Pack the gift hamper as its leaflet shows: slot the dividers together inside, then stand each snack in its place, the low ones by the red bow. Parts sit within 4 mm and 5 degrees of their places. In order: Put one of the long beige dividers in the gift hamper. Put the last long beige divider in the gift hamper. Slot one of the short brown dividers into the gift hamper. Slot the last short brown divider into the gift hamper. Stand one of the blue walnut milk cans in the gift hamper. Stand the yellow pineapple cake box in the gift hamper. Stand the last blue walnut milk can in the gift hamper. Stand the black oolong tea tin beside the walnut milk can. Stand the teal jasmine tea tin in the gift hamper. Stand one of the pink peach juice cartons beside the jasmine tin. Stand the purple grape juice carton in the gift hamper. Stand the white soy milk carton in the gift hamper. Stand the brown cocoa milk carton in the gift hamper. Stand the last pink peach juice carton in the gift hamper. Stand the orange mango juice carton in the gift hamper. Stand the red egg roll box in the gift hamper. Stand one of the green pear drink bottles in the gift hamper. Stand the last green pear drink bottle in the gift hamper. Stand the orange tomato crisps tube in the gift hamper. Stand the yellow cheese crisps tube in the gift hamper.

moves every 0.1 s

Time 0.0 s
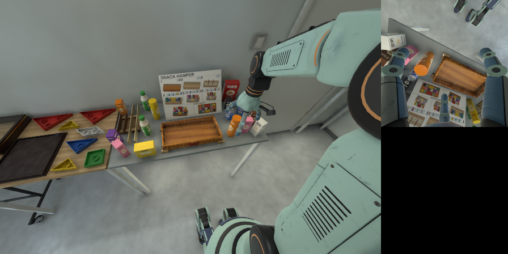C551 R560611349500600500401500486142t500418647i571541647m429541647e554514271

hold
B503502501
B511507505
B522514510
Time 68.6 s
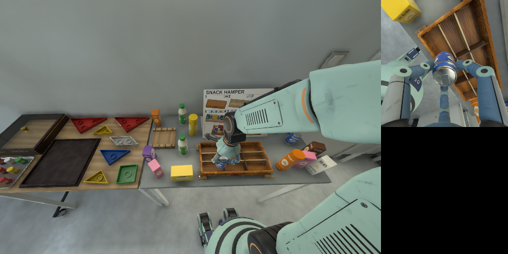C551 R539639314500600499585500552046t500469646i528516646m473515646e552511260

R498508500
R500508500501500499500
R500507499
R500506498
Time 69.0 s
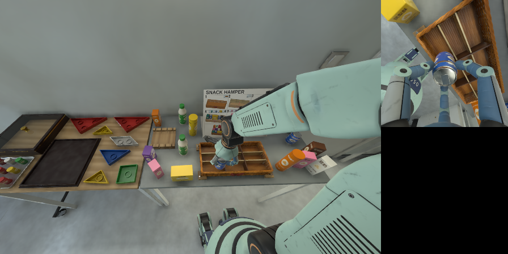C551 R539642314501600500585499552046t500469646i528516646m473515646e551511263

R500508499
R500510500
R501514500
R501517501
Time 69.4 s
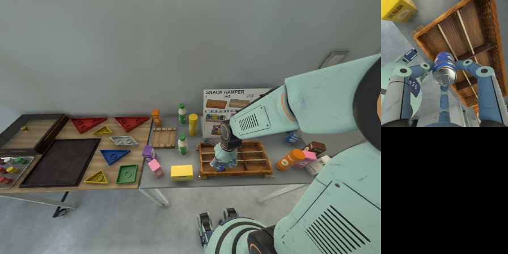C551 R539647314501600500585499552046t500469646i528516646m473515646e550513267

R501517501
R501514500
R500509500
R500505500i484490494m516491494
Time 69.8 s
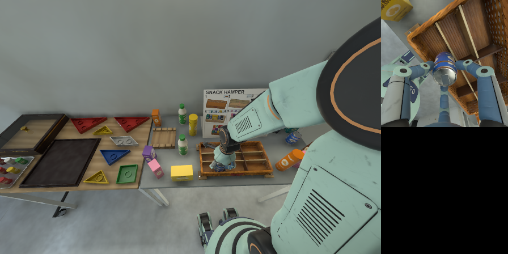C551 R539654314501600500585499552046t500469646i528516646m473515646e548515274

hold
hold
hold
R500500500t500507498i492495497m508495497
Rt500501500i499500500m501500500
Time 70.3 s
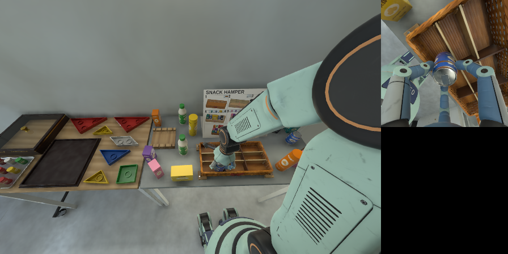C551 R539654314501600500585499552047t500469646i528516646m473515646e548515274

Rt500498500i502501500m498501500
Rt500496500i503502500m497502500
Rt500489500i509505500m490505500
Rt500489500i510505500m490506500
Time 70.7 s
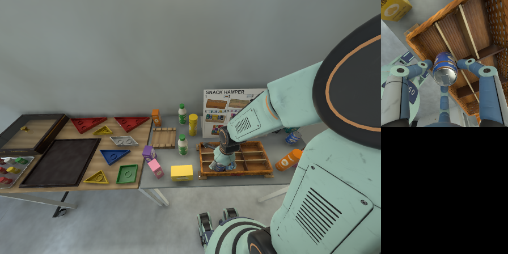C551 R539654314501600500585499552061t500462646i534520646m467519647e548515274

Ri506503500m493504500
hold
hold
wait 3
R500489500
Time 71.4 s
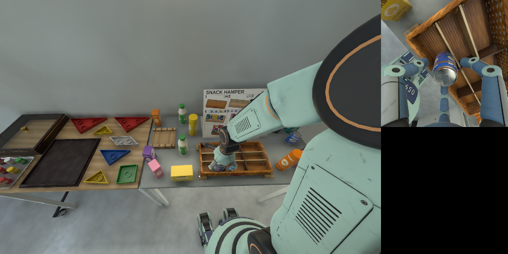C551 R539654314501600500585499552071t500456646i538522646m463522646e548515274

R498477499500499500500
R488473497500495500500
R476475496499491500500
R467486495499488500500
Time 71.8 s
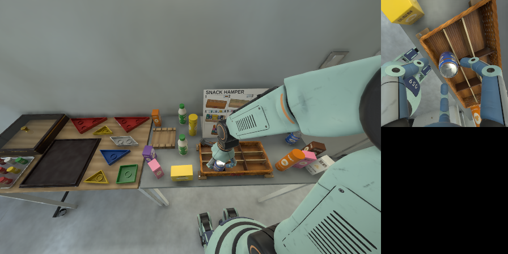C551 R534644313501600500581499558071t500456646i538522646m463522646e550512264

R462496493499486500500
R461502492499485500500
R460503493500485501500
R460504493500485501500
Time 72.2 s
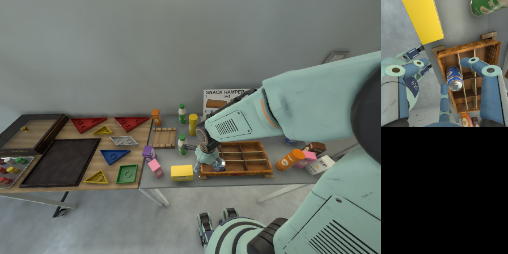C551 R517643310502600500566499575071t500456646i538522646m463522646e546512265

R460504493499485501500
R462504493499486501500
R466505494500487501500
R477510495500491501500
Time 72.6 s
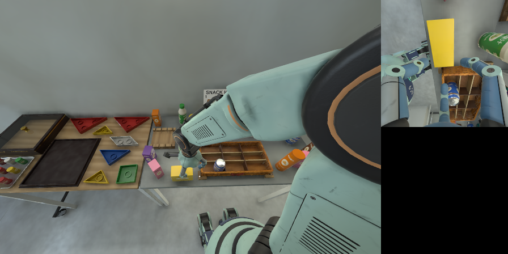C551 R501645307502600500549499587071t500456646i538522646m463522646e539515269

R487512497500495501500
R495509499
hold
R500501500
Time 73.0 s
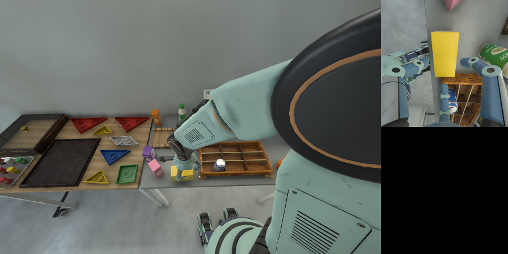C551 R498648306502600500545499589071t500456646i538522646m463522646e536516272

hold
hold
R500509500
R501518500
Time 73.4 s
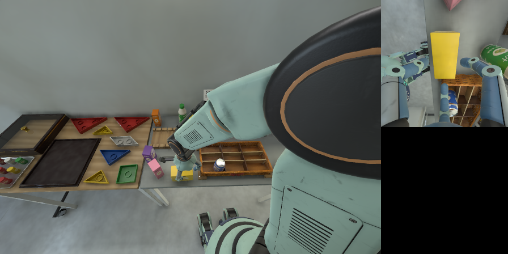C551 R498651306501600500545499589071t500456646i538522646m463522646e535517273

R501520500499500500500
R500517500
R500510500
hold
